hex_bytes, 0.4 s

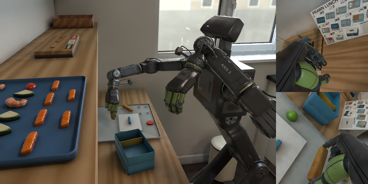R -143 645 1183, -17 98 -3, 19 0 -98, 61, tips 15 -5 125, 15 98 126, 6 44 70, -10 41 62, -21 39 57. L 130 367 716, 1 100 0, 82 -1 58, 18, tips 15 -30 125, 21 -63 125, 5 -63 125, -12 -63 122, -27 -66 109. Base. Camera 740, 0 40 92, 100 0 0

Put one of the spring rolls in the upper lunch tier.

7ADA6061A7EC7FE7916758008008008008008008008008008008008008008008008028087FD800800800CF0800800800800800800800800800800800800800800800800800800
